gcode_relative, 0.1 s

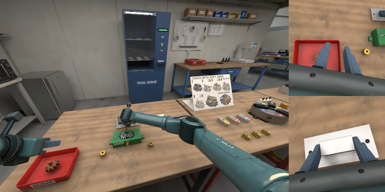R 656 -14 27, 65 0 -76, 0 -100 0, 68. L 437 285 166, 65 -14 -75, -21 -98 0, 30. Base. Camera 119 -19 505, 87 -19 -46, -21 -98 0

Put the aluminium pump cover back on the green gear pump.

T1 G91 G1 X0.0 Y0.0 Z8.0 A0.0 B0.0 C0.0 S57.8
